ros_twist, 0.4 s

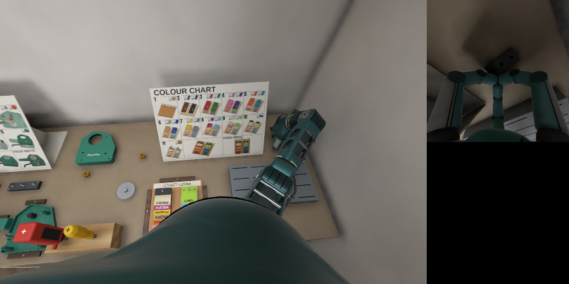R 587 -199 10, 0 0 -100, -83 -56 0, 6, tips 0 -11 137, 10 6 136, -10 6 137. Base. Head 9 57. Camera 99 11 723, 53 8 -84, 15 -99 0

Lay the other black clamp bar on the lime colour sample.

twist: {linear: {x: 0.014, y: -0.040, z: 0.033}, angular: {x: 0.00, y: 0.00, z: 0.15}}
gripper: {position: 0.045}
thumb: {thumb_x: 0.000, thumb_y: -0.044, thumb_z: 0.001}
index: {index_x: 0.036, index_y: 0.023, index_z: -0.001}
middle: {middle_x: -0.037, middle_y: 0.023, middle_z: 0.000}
cmd_vel: {linear: {x: 0.000, y: 0.000}, angular: {z: 0.000}}
head: {pan: 0.00, tilt: 0.00}
